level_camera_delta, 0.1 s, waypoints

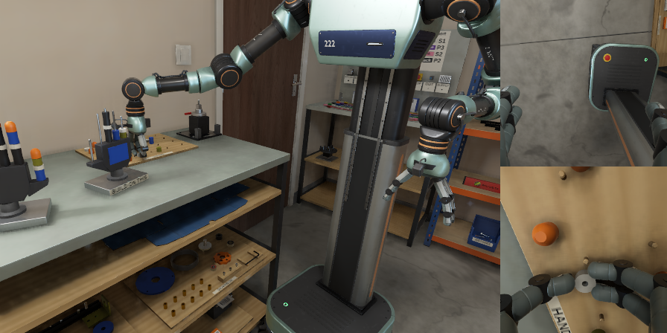R -377 367 1019, 0 100 0, -63 1 78, 13, tips 0 -17 129, 12 12 130, -12 14 130. L 433 349 676, 0 100 0, -66 0 75, 126, tips 0 75 145, 12 -74 147, -12 -74 147. Base. Camera 1226, 1 36 93, 100 -4 0

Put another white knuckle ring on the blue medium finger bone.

R501483498500498500487t500506497i500497498m500495498 L500500500500500500500 B501500500
